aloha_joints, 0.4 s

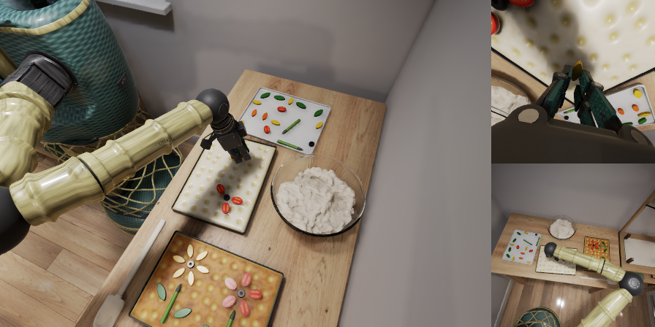R joints 117 53 63 122 -90 -66 44, 680 -192 72, 25 10 -96, -39 92 0, 16. Torso joints 566. Camera 836 -698 802, -15 54 -83, 98 22 -4
[2.041, 0.930, 1.096, 2.122, -1.578, -1.153, 0.771, 0.14, 0.566]

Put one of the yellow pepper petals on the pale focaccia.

[2.031, 0.926, 1.086, 2.122, -1.592, -1.141, 0.777, 0.12, 0.566]
